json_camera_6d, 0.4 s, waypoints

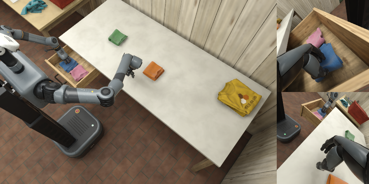R -63 -131 1552, 20 54 82, -72 -49 49, 43, tips 17 17 124, 26 77 124, 6 77 124, -15 77 121. L -675 -286 1878, -7 34 94, -75 -64 17, 33, tips 17 -22 123, 26 -71 125, 6 -71 125, -15 -71 121. Base. Camera 2230, -4 -44 -90
{"right": {"position": [-0.063, -0.131, 1.552], "rotation": [-0.665, 0.688, -0.291, -0.720, -0.488, 0.493], "gripper": 0.043, "thumb": [0.017, 0.017, 0.124], "index": [0.026, 0.077, 0.124], "middle": [0.006, 0.077, 0.124], "ring": [-0.015, 0.077, 0.121]}, "left": {"position": [-0.675, -0.286, 1.878], "rotation": [-0.659, 0.690, -0.300, -0.749, -0.640, 0.172], "gripper": 0.033, "thumb": [0.017, -0.022, 0.123], "index": [0.026, -0.071, 0.125], "middle": [0.006, -0.071, 0.125], "ring": [-0.015, -0.071, 0.121]}, "base": [0.000, 0.000, 0.000]}

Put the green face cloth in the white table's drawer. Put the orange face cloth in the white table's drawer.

{"right": {"position": [-0.063, -0.131, 1.552], "rotation": [-0.665, 0.688, -0.291, -0.720, -0.488, 0.493], "gripper": 0.043, "thumb": [0.017, 0.017, 0.124], "index": [0.027, 0.077, 0.124], "middle": [0.006, 0.077, 0.124], "ring": [-0.016, 0.077, 0.121]}, "left": {"position": [-0.675, -0.288, 1.874], "rotation": [-0.659, 0.690, -0.300, -0.749, -0.640, 0.172], "gripper": 0.041, "thumb": [0.017, -0.016, 0.123], "index": [0.026, -0.077, 0.125], "middle": [0.006, -0.077, 0.125], "ring": [-0.015, -0.078, 0.121]}, "base": [0.000, 0.000, 0.000]}
